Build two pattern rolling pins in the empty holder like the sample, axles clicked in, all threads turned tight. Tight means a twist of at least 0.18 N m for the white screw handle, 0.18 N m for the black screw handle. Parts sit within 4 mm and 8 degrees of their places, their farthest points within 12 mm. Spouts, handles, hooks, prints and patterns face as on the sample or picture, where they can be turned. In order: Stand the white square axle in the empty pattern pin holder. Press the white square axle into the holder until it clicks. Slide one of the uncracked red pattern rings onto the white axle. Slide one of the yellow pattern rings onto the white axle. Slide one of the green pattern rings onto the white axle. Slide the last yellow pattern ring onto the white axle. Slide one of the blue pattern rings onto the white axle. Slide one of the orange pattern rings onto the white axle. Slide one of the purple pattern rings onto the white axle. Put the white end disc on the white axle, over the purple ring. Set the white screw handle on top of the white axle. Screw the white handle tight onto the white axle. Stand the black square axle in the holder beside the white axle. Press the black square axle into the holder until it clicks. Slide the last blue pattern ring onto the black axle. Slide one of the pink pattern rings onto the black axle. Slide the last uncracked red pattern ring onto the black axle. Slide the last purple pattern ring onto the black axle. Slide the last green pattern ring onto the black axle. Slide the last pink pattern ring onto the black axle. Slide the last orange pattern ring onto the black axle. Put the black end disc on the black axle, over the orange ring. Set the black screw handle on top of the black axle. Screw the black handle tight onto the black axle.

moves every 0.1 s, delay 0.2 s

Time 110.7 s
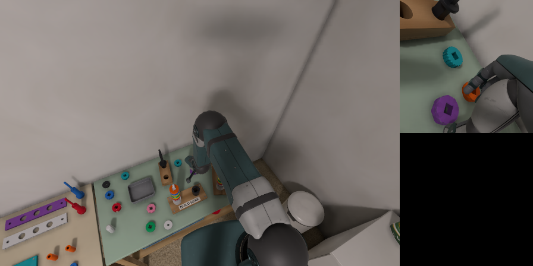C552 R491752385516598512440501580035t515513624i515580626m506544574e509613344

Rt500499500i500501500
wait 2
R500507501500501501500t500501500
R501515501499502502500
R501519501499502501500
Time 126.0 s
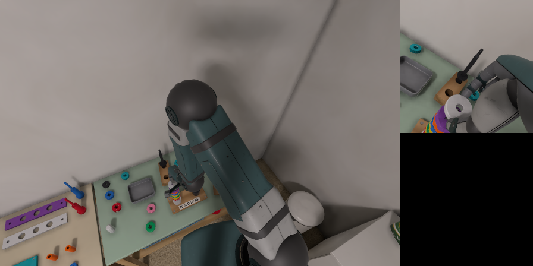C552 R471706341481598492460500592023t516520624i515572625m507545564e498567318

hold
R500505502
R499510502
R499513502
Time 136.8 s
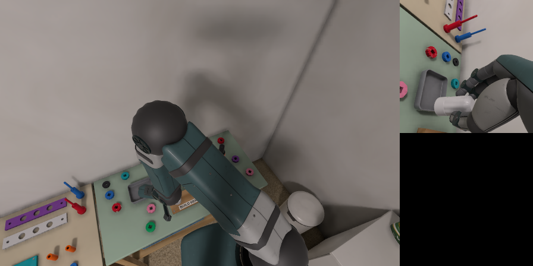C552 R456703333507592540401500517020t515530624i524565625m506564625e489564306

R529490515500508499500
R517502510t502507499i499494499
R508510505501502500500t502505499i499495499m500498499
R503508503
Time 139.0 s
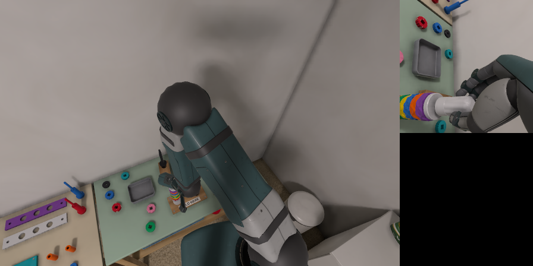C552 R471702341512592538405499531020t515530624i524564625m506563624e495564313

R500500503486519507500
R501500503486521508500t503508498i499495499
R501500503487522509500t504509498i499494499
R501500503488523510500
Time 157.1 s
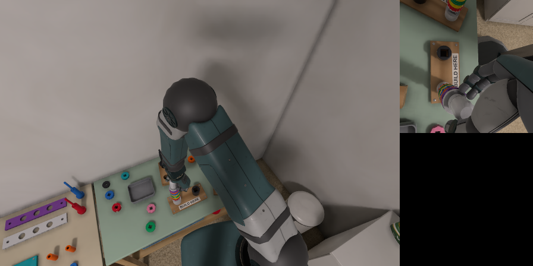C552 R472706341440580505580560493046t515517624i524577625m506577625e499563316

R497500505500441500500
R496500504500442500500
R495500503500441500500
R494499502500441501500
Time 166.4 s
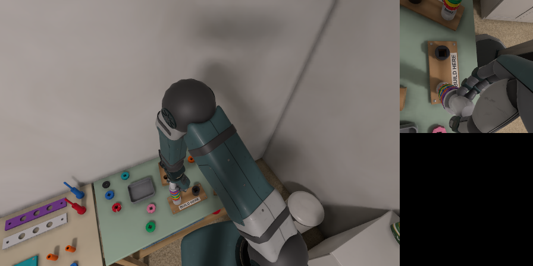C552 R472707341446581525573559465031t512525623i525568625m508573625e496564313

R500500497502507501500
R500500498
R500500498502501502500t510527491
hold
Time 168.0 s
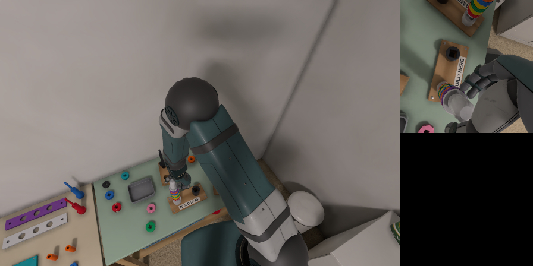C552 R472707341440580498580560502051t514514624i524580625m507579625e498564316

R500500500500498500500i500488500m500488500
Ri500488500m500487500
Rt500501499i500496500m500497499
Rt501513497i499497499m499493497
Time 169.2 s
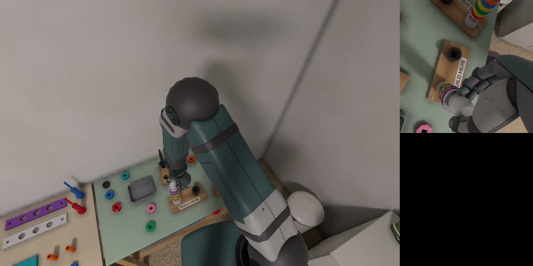C552 R472707341440580504580560494032t512524623i524568625m507574626e498564315

R500500497501515501500t509528491m498479493
R500500496501522501500
R499500495501528501500
R499500495501526501500t513528491
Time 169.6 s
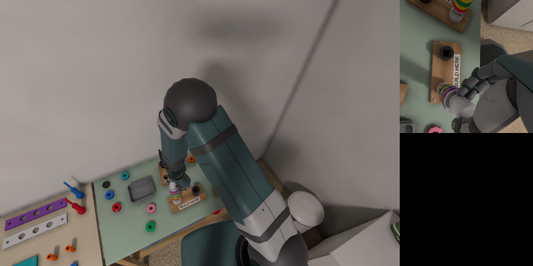C552 R472707341443580519576560474031t509525623i524567625m508574626e497564314

R499501496501520501500
R499501497501512501500t516528491
R500500498501506501500
Rt517528491i495487496
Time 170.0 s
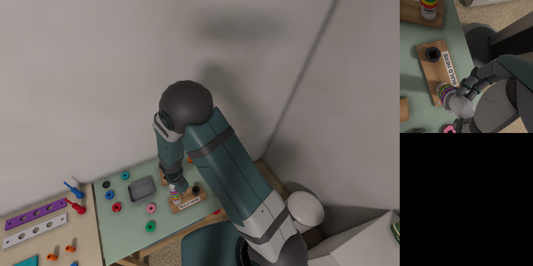C552 R472707341452581533566559454030t507525623i526567625m507573625e495564313

hold
Rt517528491m499482494
Rt516529490m500485494
R501501501
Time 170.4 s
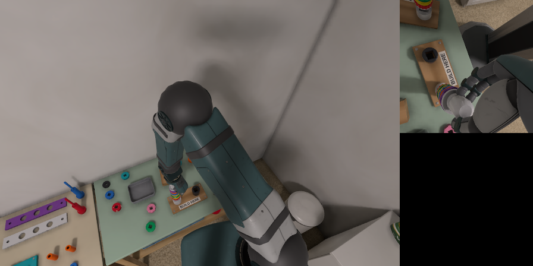C552 R472707340453581534566558452029t511525623i525568625m506568625e495564313

Ri496485495m500487495
Rt512522494i497489497m500490497
Rt504508499i499496499m500497499
R501501501502501502500t500499500i500501500m500501500
R502501502502497502500t500497500i500503500m500503500
R502501502502491502500t501496500i500505500m500506500
R502500503501484501500t503489500i500513500m500513500
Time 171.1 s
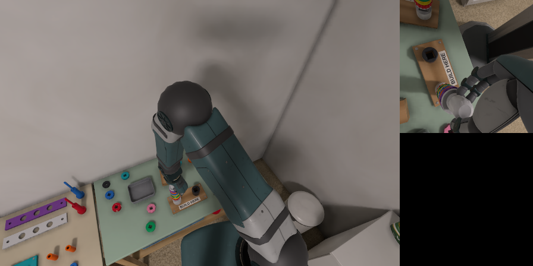C552 R472707340451581533566559454033t510522624i525569625m506569624e495564313

R502500502500481501500t505488500i499512500
R501500501500487500500t504492501i499507501m501507501
R500500501500494500500t502498501m501501501
Rt501502500i499499500
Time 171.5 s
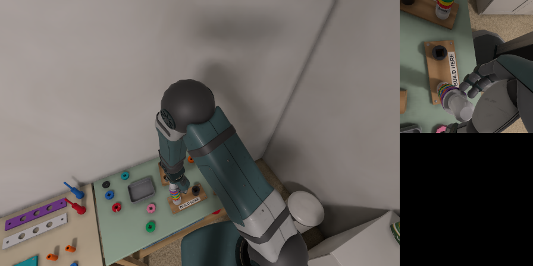C552 R472707340444580522575560471056t514511624i525582625m506582625e496564314

Rt500502500
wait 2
R501493500
R501484500500499500500
R501473500501498501500
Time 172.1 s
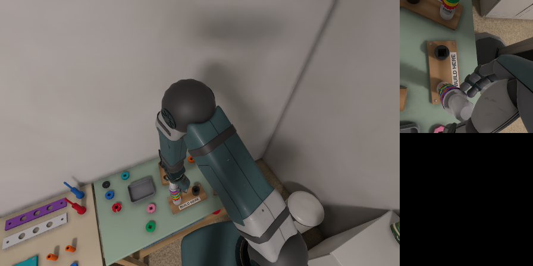C552 R472706341444580521575560472054t515512624i524581625m507581626e497563313

R501464501501495501500t500505500i500495500m500495500
R503460503503486502500
R504459506506476504500i500495500m500495500
R504462510508471504500t500504500i500496500m500496500
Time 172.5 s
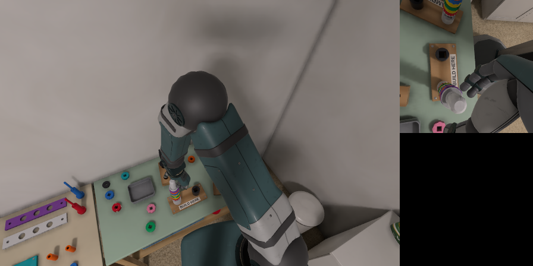C552 R472693341441579518576561478049t515514624i524578625m507579626e505552306

R502467513509469503500t500499500i500500501m500499500
R497479517510468502500t501508499i500497500m500496499
R492492522511468501500t500503500i500499500m500499500
R488504527512469499500t501511499i500493499m500494499
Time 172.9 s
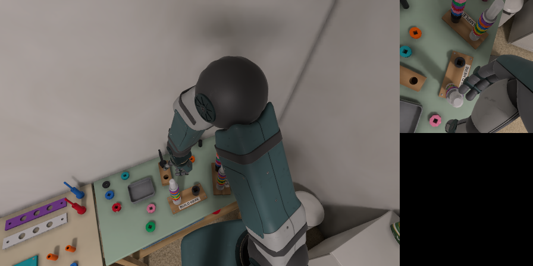C552 R473678345433575500573565520043t515517624i524575626m507574625e514544300

R486513529512469498500t500499500i501500500m500501500
R484518530512469497500i500501500
R484519530513470497500
R484518529514470496500
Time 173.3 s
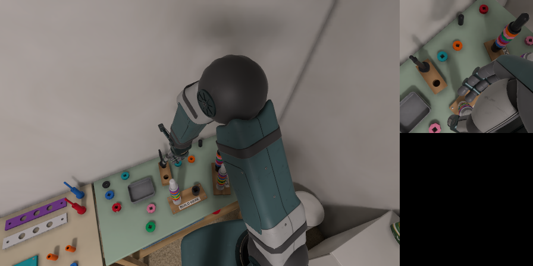C552 R468680356439577482554557562033t516524624i524571625m507572625e511550308

R484518528514470495500
R483518528514471494500
R483518528515472494500
R483518527515472493500
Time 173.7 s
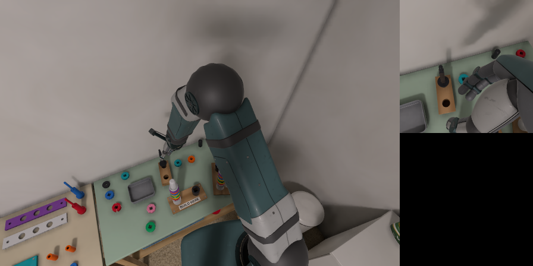C552 R461689368456586474522539590038t515521624i524573625m507574625e506560317

R483517525515472492500
R483517525516472492500
R484518524516473491500
R485518521515476492500
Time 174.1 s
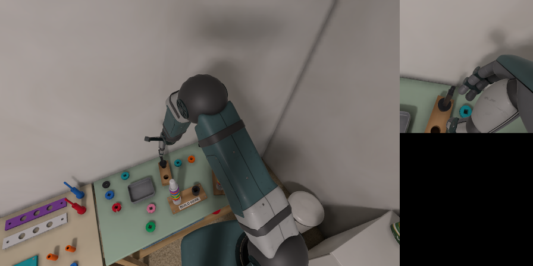C552 R454697380477595479483517597038t515521624i524573625m507574625e501570324

R487518518513480493500
R493517511508488495500
R498515504504495498500
R500509501
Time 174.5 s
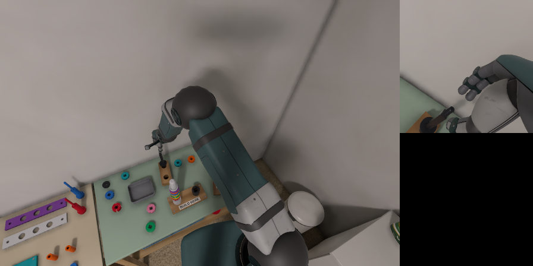C552 R449705389493600494453502588038t515521624i524573625m507574625e497580328

R500503500
hold
hold
R500507499499501501500
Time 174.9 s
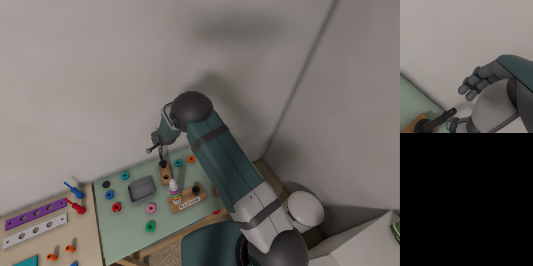C552 R448708390494600496451500587038t515521624i524573625m507574625e497582329

R500515499499502502500
R501522499
R501526499500501501500
R501525500
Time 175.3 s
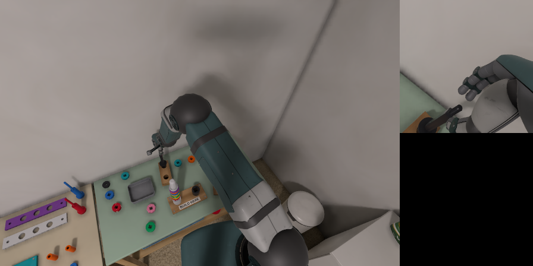C552 R448714390493600496452500588038t515521624i524573625m507574625e496587330

R500521500
R500512500
R500505499
hold
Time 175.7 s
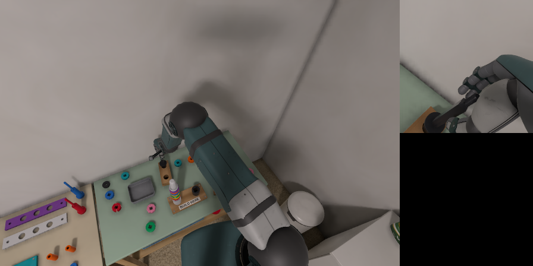C552 R448723389492600496453500588038t515521624i524573625m507574625e494594332

hold
Rt500504500i500495500m500495500
hold
Ri500495500m500495500
Rt500503500i500495500m500495500
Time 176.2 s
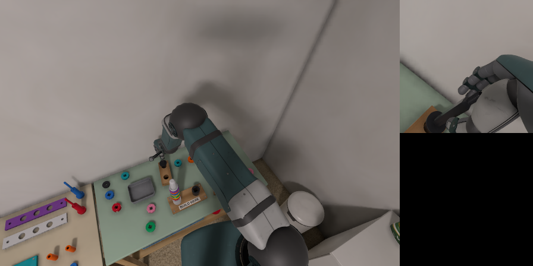C552 R448723389492600496453500588034t515522624i524571625m507571625e494594332

Rt500503500i500495500m500495500
Ri500495500m500495500
Rt500503500i500495500m500495500
Rt500503500i500495500m500495500
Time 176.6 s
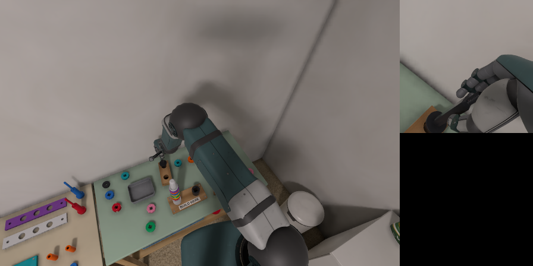C552 R448723389492600496453500588024t516526624i524565625m507565625e494594332

Rt500503500i500495500m500495500
Rt499504500i500495500m500495500
hold
Rt500504500
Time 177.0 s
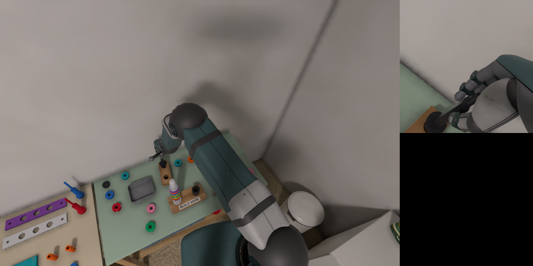C552 R448723389492600496453500588015t516529624i524559626m507559625e494594332

Rt500501500
Rt501503499i499498499m500498499
hold
Rt500504499i500496499m499497499
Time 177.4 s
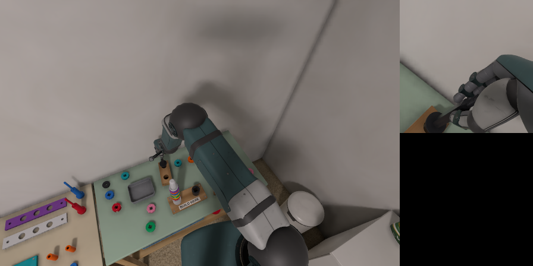C552 R448723389492600496453500588011t515531624i524557626m507557625e494594332

hold
hold
R500500500501496497500i500499499
R499500500503492495500
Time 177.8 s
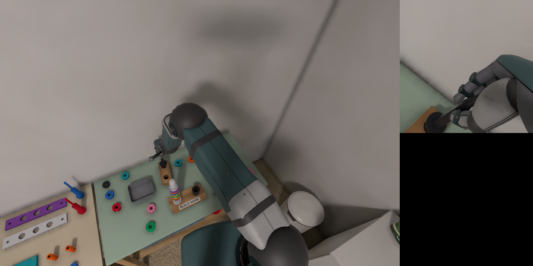C552 R448723389492600496453500588009t515531624i524554625m506556625e494594332

R499500500505488493500
R499500499506485491500
R498499498507484491500
R498499498507484492500
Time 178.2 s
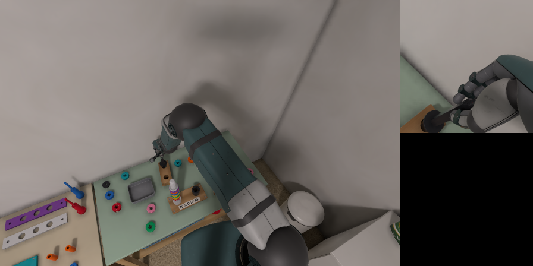C552 R448723390501600501441500581009t515532624i524554624m506556625e494594332

R499500498508485492500
R499500499508486493500
R499500499506490495500
R500500499503495498500
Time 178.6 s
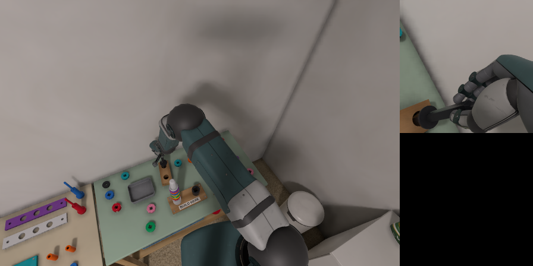C552 R448723389512598516422500562009t516532624i524554624m506556625e493594331

R500500500
hold
R500500500498503501500
R501500501496506502500
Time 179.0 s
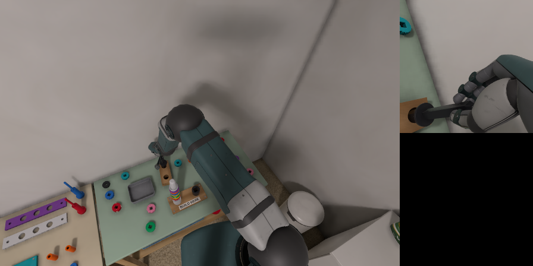C552 R448723389514597519419500559009t516532624i524554624m506556625e492594331

R501499501497505502500
R500499500499503501500
hold
R500500500500500500500
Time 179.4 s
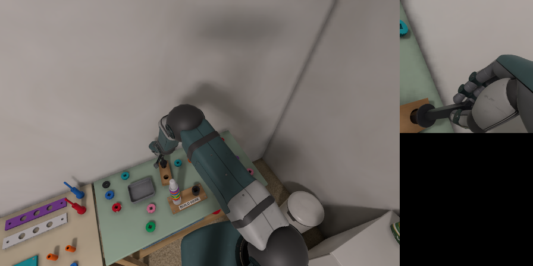C552 R448723389512598514423500564009t516532624i524554624m506556625e492594331

hold
hold
R500500500502497498500
R500500499505492496500t498503500i499500501m500497499
R500500498507489495500
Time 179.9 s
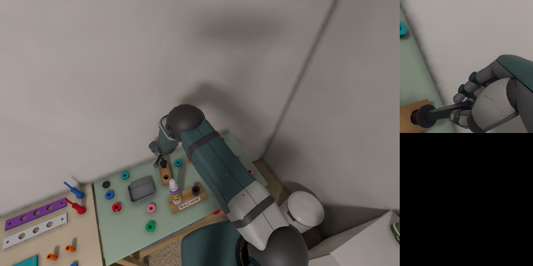C552 R448723389512598515423500563009t516532624i524554624m506556625e492594331

R500500498508489495500
R500500499505493497500t499504499i500498500m500496498
R500500500502497498500
hold
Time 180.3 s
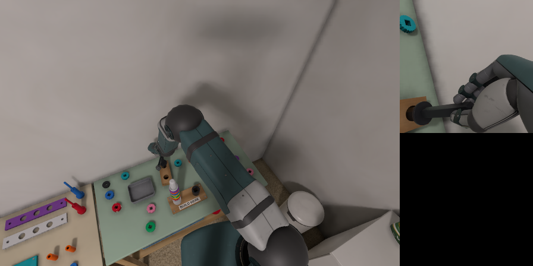C552 R448723389516595526414500551009t514532625i523554625m506556626e492594330

R501500500500500500500
R501499500498503501500
R500499501497505502500
R500499501497504502500
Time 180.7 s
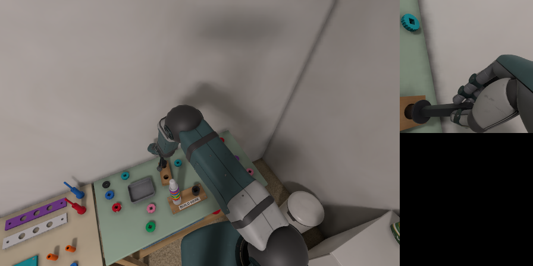C552 R448723389516595527414500550008t514532624i524554626m506556626e492594330

R501500500498503501500
hold
hold
Rt500506498m500495498
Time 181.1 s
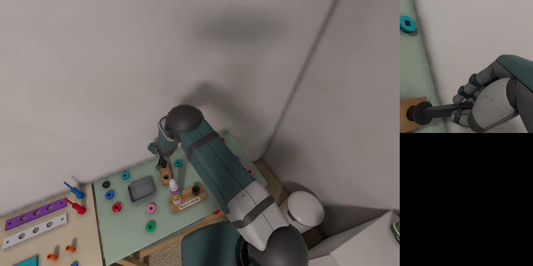C552 R448723389515596522417500555008t514532624i524554626m506556626e492594330

R500499500t500509497i499497499m500493497
R500493500t500510497
R501485500i499496499m500493497
R503473498
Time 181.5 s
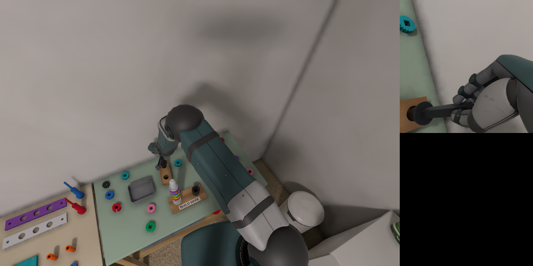C552 R448722389515596522417500555007t515533624i523553625m507556626e492593330

R507465495i500497499
R517470487500501500500
R528480479500502500500
R535489474500503500500
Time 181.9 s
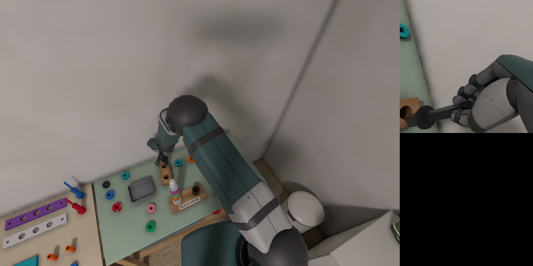C552 R452709386515596523417500556007t515533624i524552625m507556626e495581327

R537494472500503500500
R538496471500503500500
R539497471499503499500
R539497472499504499500
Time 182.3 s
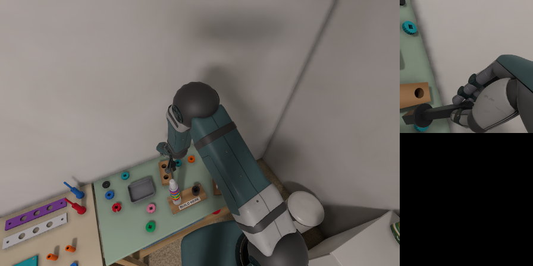C552 R467706374515596522419499559007t515533624i524552625m507556626e501571324

R539497472500504500500
R538497472500504500500t501510497i499498499m499492496
R538498473499505500500
R533503476499505500500
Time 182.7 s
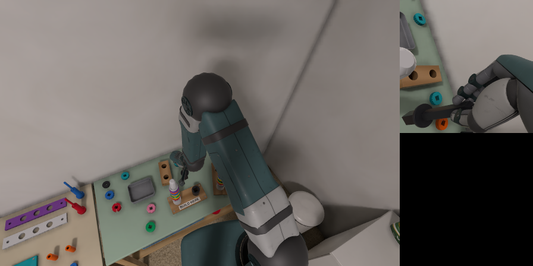C552 R484704361517596521423499564007t515533624i524552625m507556626e507566323

R526510482500503499500
R516515490500502499500
R506515496
R502509499
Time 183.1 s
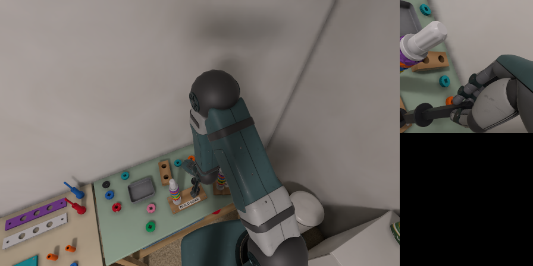C552 R495708353518596520427500568007t515533624i524553625m507556625e509568327

hold
hold
hold
R497502498500499500500
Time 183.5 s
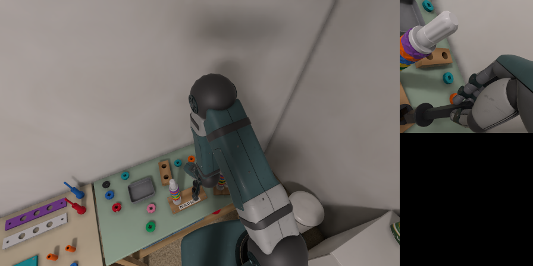C552 R496710353518596520427500568007t516533624i524553625m507556625e508570328

R494504496500498500500
R495503496500498500500
R497501498
R499500499
